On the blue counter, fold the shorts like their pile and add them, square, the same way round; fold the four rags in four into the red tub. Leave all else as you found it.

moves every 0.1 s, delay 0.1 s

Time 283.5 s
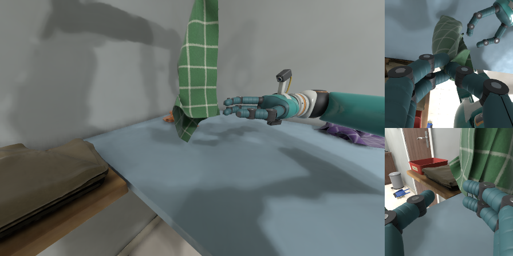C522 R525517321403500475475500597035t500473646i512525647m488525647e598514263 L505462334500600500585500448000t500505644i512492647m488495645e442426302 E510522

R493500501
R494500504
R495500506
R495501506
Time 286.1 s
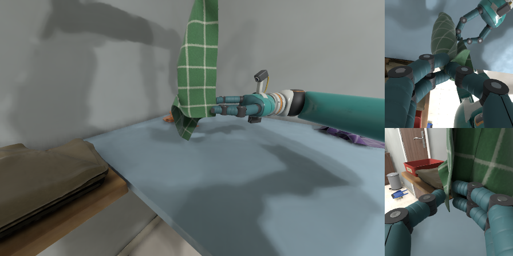C522 R515517326403500475475500597006t500488646i512511647m488511647e590514268 L505462334500600500585500448000t500505644i512492647m488495645e442426302 E510522

Rt500505500i500494500m500495500
Rt500505500i500494500m500495500
Rt500505500i500494500m500494500
Rt500506499i500494499m500493499
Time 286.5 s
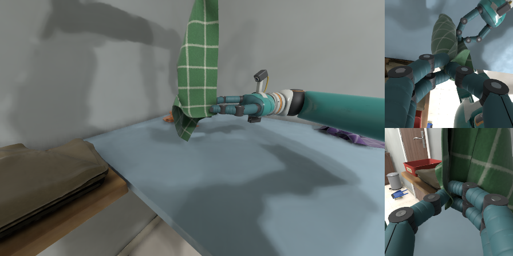C522 R515517326403500475475500597000t500493646i512506648m488507648e590514269 L505462334500600500585500448000t500505644i512492647m488495645e442426302 E510522

Rt500509496i500492497m500493497
Rt500521489i500483492m500484492
Rt500530481i500475486m500476486
Rt500531479i500474485m500475485
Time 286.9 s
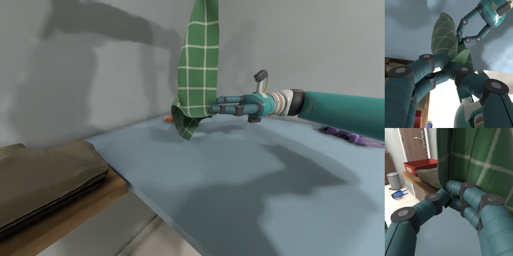C522 R515517326403500475475500597000t500494647i512505648m488505647e590514268 L505462334500600500585500448000t500505644i512492647m488495645e442426302 E510522

Rm500476486
hold
Rt500529481
hold
hold
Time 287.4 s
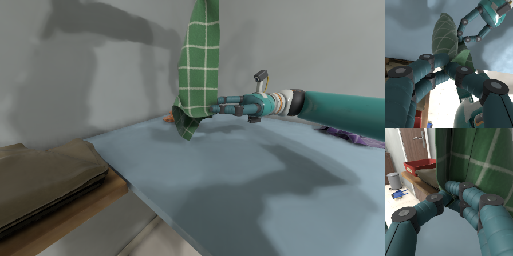C522 R515517326403500475475500597000t500496646i512503647m488503647e590514268 L505462334500600500585500448000t500505644i512492647m488495645e442426302 E510522

hold
hold
hold
R503498500500501497500 L500500500500497500500
R507495499500502495500 L499501500500493500500
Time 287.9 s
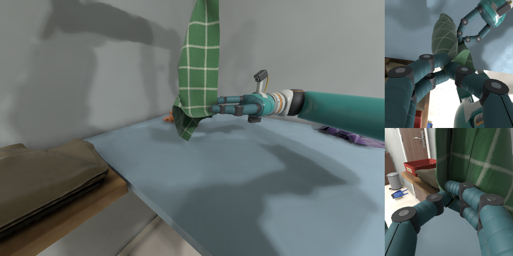C522 R515517326403500475475500597000t500496646i512503647m488503647e590514269 L505462334500600500586500449000t500505644i512492647m488495645e442426302 E510522

R512493499501503492500 L498502500500489500500
R515491500502504490500 L498503501500486500500
R516489500502504488500e525482495 L497503501500485500500
R516490499501504488500e524481496 L497502500500485500500
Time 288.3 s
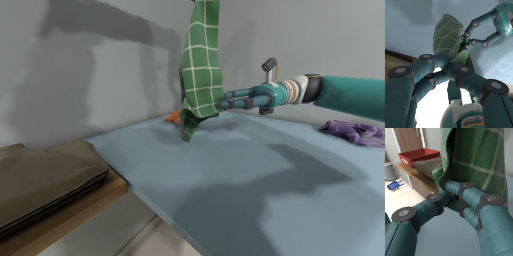C522 R520514326403514480480501598000t500496646i512503648m488503646e597511266 L504463334500600500594500465000t500505644i512492647m488495645e441426302 E510522

R516490500501504489500e521481495 L497502500500485500500
R515490500501504489500 L498503500499485500500
R515489499502504489500 L498503500499484500500
R516491499502504488500 L497503501500484500500
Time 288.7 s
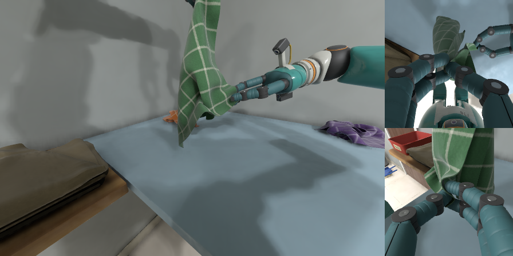C522 R527510326406531487487503599000t500496646i512503648m488503646e607502264 L503465334500600500599500488000t500505644i512492647m488495645e439426302 E510522

R516490500501504488500 L497502501500485500500
R515489500501504489500 L497502500500485500500
R515490499502504489500 L497503500500485500500
R516490499502504488500 L497503501500485500500
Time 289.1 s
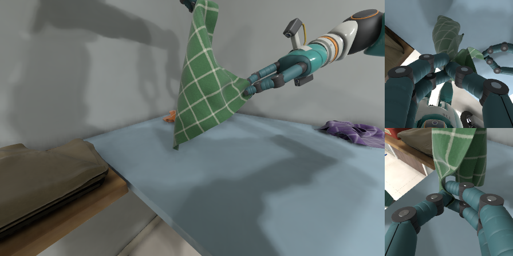C522 R534506326412547493494502600000t500496646i512503648m488502646e614493262 L502466334500600500599500511000t500505644i512492647m488495645e438426302 E510522

R516490500501504488500 L498502501500485500500
R514489500501504489500 L498502500500485500500
R511488500501504488500 L497503500500485500500e497496498
R509487500500503487500 L497503500500484500500
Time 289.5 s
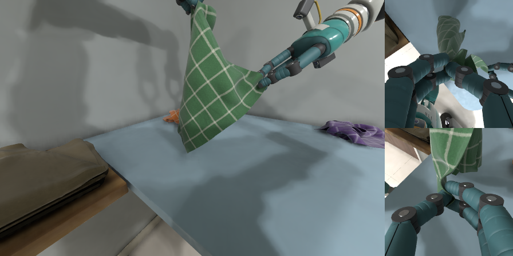C522 R541502326422562500500501600000t500496646i512503647m488502646e618485261 L501467335500600500594500534000t500505644i512492647m488496645e436426301 E510522

R507485499499503488500 L497502500500484500500
R505485500499503488500 L497504501499485500500
R504484500499502487500 L497504501500485500500
R504484500499502487500 L497504501500485500500
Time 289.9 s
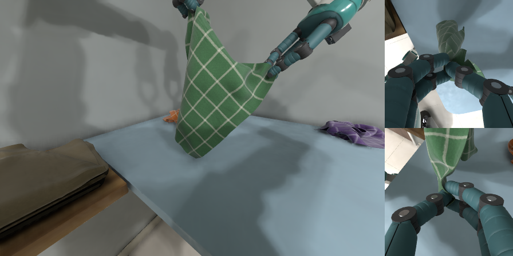C522 R544496326435576502505501600000t500496646i512503647m488502646e619475262 L499469335500600500583500556000t500504644i512492647m488496645e435425301 E510522

R504484500499503487500 L497503501500485500500
R504483500499503487500 L497503501500485500500
R504484500498502488500 L497503500500485500500
R503484500498502488500 L497503500500484500500
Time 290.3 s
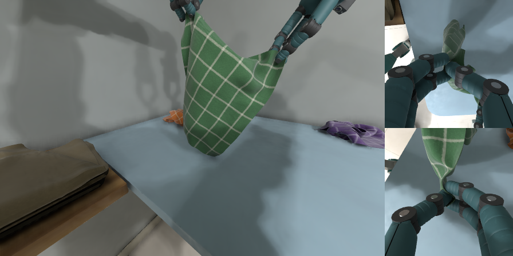C522 R546489326451587503509502600000t500496646i512503647m488502646e615466266 L498470335500600500568500573000t500504644i512492647m488496644e433425300 E510522

R503484500499503487500 L498504500500484500500
R503484500499503487500 L498504501499485500500
R504485500499503487500 L497503501499485500500m500516491
R504485500499502487500 L497503501500485500500
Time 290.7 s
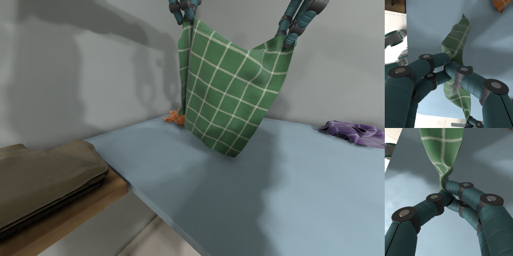C522 R548482325469595503514502599000t500496646i512503647m488502646e610457270 L497472336500600500548500587000t500504644i512492647m488497644e432424300 E510522

R503484500499502487500e486478506 L497504500500485500500e497496497
R503484500499503488500e487476504 L497504500500485500500
R503487500499502490500e489479502 L498502500500488500500
R502492500499501493500e492485501 L498502500500491500500
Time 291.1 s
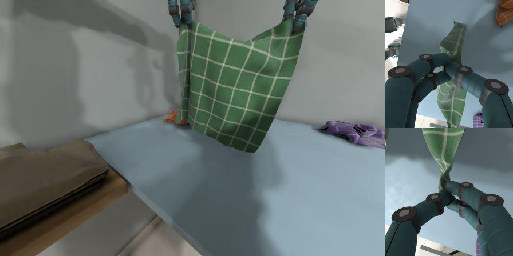C522 R550475325487599502518501598000t500496646i512503647m488502646e605447273 L496473336500600500527500596000t500504644i512492647m488497644e431423299 E510522

R501496500500501496500e496492500
R500499500e499496499
Re500498499
hold
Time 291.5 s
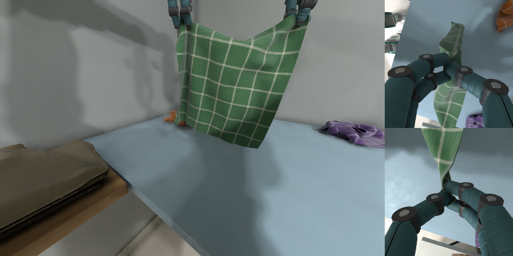C522 R550474325492600502519500598000t500496645i512503647m488502646e602443273 L495474336500600500522500598000t500504644i512492647m488497644e430423299 E510522

hold
hold
hold
hold
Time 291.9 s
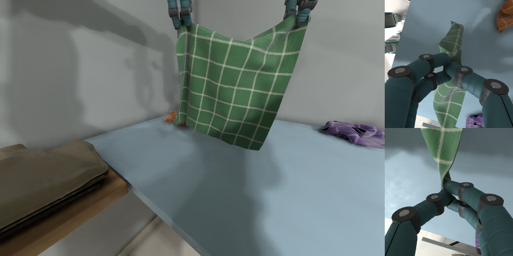C522 R550474325492600502519500598000t500496645i512503647m488502646e602443273 L495474336500600500522500598000t500504644i512492647m488497644e430423299 E510522

hold
hold
hold
hold
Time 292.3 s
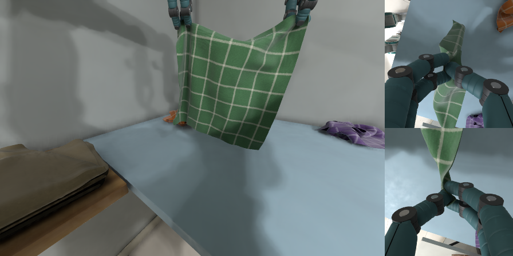C522 R550474325492600502519500598000t500496645i512503647m488502646e602443273 L495474336500600500522500597000t500504644i512492647m488497644e430423299 E510522

hold
hold
hold
hold
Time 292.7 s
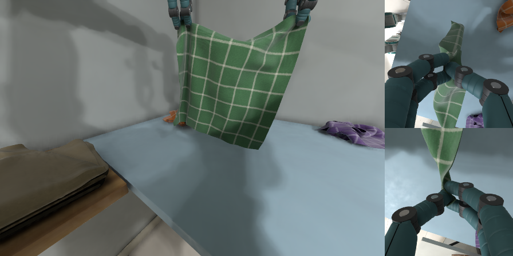C522 R550474325492600502519500598000t500496645i512503647m488502646e602443273 L495474336500600500522500597000t500504644i512492647m488497644e430423299 E510522

hold
hold
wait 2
R503501502501500500500 L503501503501499500500
R507501505502500499500e503495496 L507503506503499500500
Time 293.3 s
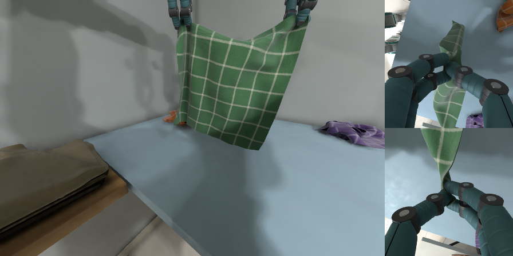C522 R550474325492600502519500598000t500496645i512503647m488502646e602443273 L495474336500600500522500597000t500504644i512492647m488497644e430423299 E510522

R512501508503500498500e505492493 L510506508504500499500
R515501510505500497500e505494494 L512507510505500499500
R515502511505500497500 L513508512505500499500
R515501512505500497500 L513507512506500499500
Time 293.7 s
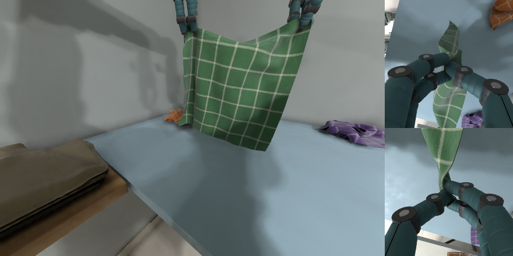C522 R555474329494600506518495598000t500496645i512503647m488502646e604441271 L499476339501600505522494597000t500504644i512492647m488497644e434424300 E510522

R515503512505500497500 L512508512506499499500
R515502511505500497500 L513508511505499499500
R516502511505501497500 L513508511505500499500
R516502511506501497500 L513508512506500499500
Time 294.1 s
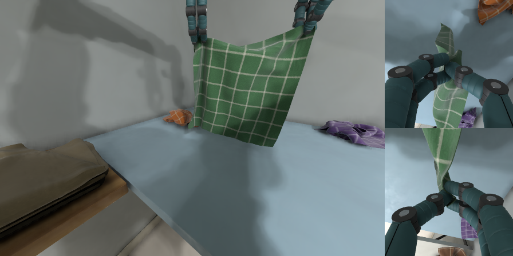C522 R562475334499599514518487597000t500496646i512503647m488502646e606441270 L505479345502599513521486597000t500504644i512492647m488497644e438425301 E510522

R515502511506500497500 L513508512506500499500
R514502511505500498500 L513508511505500499500
R514504511505500498500 L512509511505500499500
R512506510505500497500 L510511510505500499500
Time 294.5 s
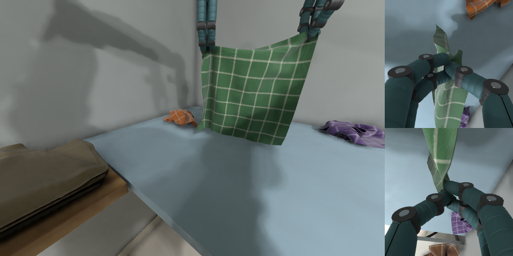C522 R569476339502598522518478596000t500496646i512503647m488502646e608442268 L511483350504598521521478595000t500504644i512492647m488497645e443427302 E510522

R506512507504500498500 L506514508505500499500
R502516505503500499500 L502517505504500499500
R500517502502500500500 L500517502
R499515498 L499514498
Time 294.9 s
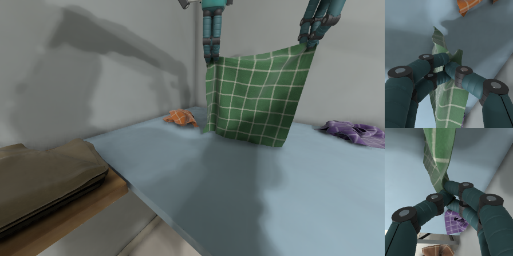C522 R572481343505596528517472594000t500496646i512503647m488502646e610445267 L514489354505596528521471593000t500504644i512492647m488497645e444430304 E510522

R499512491499500500500 L498512491499499500500
R498509486497500500500 L497509486497499500500
R496508483496500501500e505497494 L497508483496500501500
R496508482496500501500e505497494 L497508483496500501500
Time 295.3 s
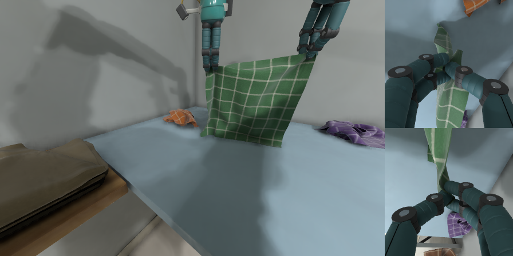C522 R572486340505596527517473595000t500496646i512503647m488502646e613448266 L513494350505596527520473594000t500504644i512492647m488497645e442431304 E510522

R497508483496500501500e505503496 L497508483496500501500
R497509483495500501500e505504496 L497509483495500501500
R498509484495500501500 L497509484495500501500
R497510484495500501500 L497509484496500501500
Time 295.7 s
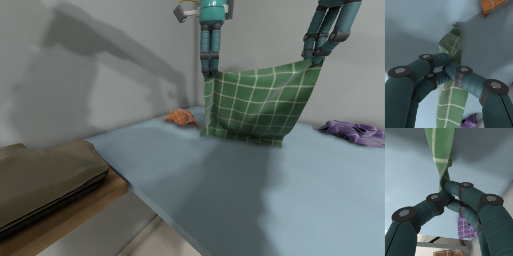C522 R570490332503598521518479596000t500496646i512503647m488502646e615448264 L512498343504598520521479596000t500504644i512492647m488497645e441431305 E510522

R497511484495500501500 L497511484495500501500
R497511484495500500500 L497511485495500501500e497501500
R497511484496500500500 L497511485496500501500e499500500
R498511485496500501500 L497511484496500501500
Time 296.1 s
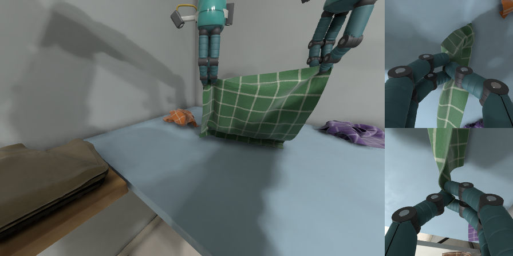C522 R569495325502599513518486597000t500496645i512503647m488502646e617449262 L510503336502599514521486597000t500504644i512492647m488497645e439432305 E510522

R498510485495500501500 L498510484495500500500
R497511484495500501500 L498510485495500500500
R497511484496500501500 L497511485496500501500
R497510484496500501500 L497511484496500501500
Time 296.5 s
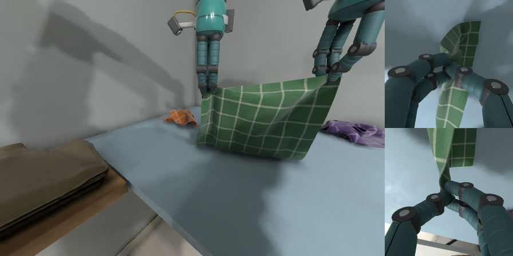C522 R568500318501600507518493598000t500496645i512503647m488502646e619451260 L509507329502600507521493597000t500504644i512492647m488497644e438433305 E510522

R497510485495500501500 L497511484495500501500
R497511485495500501500 L497511485495500501500
R497512485e504501495 L497512486
R497512485e505499493 L497512485
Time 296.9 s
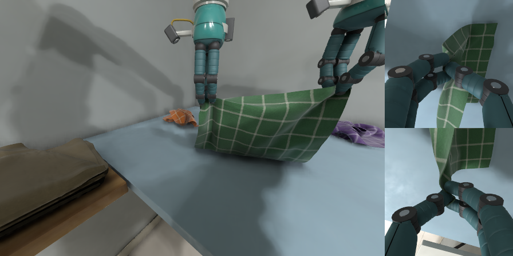C522 R566504310500600500518500598000t500496645i512503647m488502646e620453259 L508512321500600500522500598000t500504644i512492647m488497644e437435306 E510522

R497512485e505503494 L498512485
R498513485e506508494 L498513486
R498513486e505508495 L497514486
R497513486 L497513486
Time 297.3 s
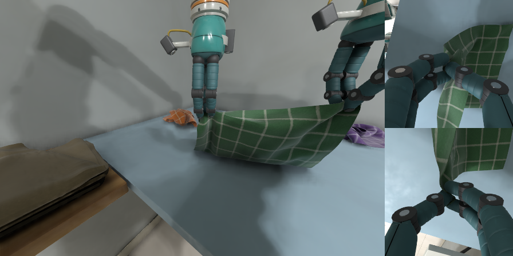C522 R565510304500600500518500598000t500496645i512503647m488502646e623454256 L507518315500600500522500598000t500504644i512492647m488497644e437436306 E510522

R497514485 L497513485
R497512485 L498512485
R498512486 L498513485
R498513486 L497513486
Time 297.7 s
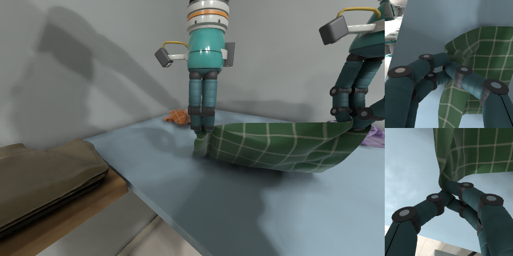C522 R564517296500600500518500598000t500496645i512503647m488502646e625457253 L506525307500600500522500598000t500504644i512492647m488497644e437438307 E510522

R497513485 L497513486
R497512486 L498512486
R498509489 L498510489
R499507492 L499507492
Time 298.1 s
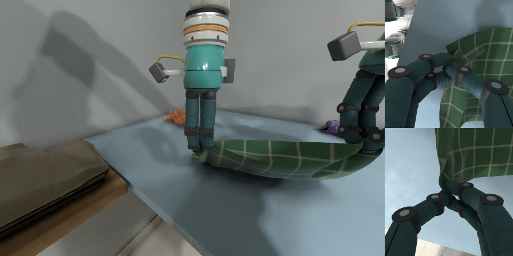C522 R563522291500600500518500598000t500496645i512503647m488502646e626458252 L504529302500600500522500598000t500504644i512492647m488497644e437439308 E510522

R499504496 L499504496
hold
hold
R500500500
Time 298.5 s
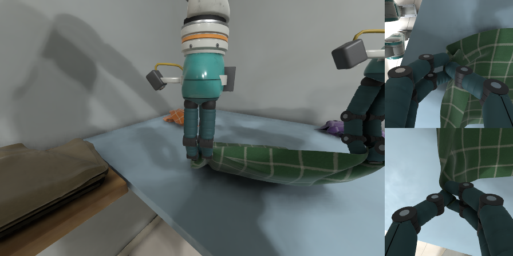C522 R562524289500600500518500598000t500496645i512503647m488502646e627459251 L504532300500600500522500598000t500504644i512492647m488497644e437440308 E510522

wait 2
R501500504 L500499502
R502499508 L500499506e500497499
R502498512 L500499510
R503498515 L500498512
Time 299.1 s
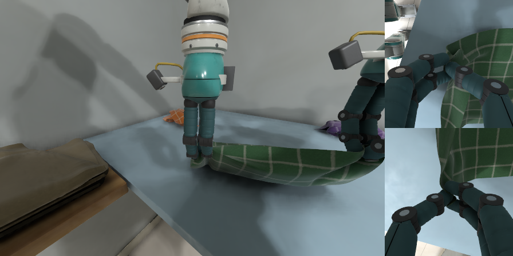C522 R563523291500600500518500598000t500496645i512503647m488502646e626459252 L504531301500600500522500598000t500504644i512492647m488497644e437440308 E510522

R503498516500500499500 L500499512500499500500
R503498516 L501498513
R503500516499500500500 L501499513
R504502517498500500500 L501501513501499500500
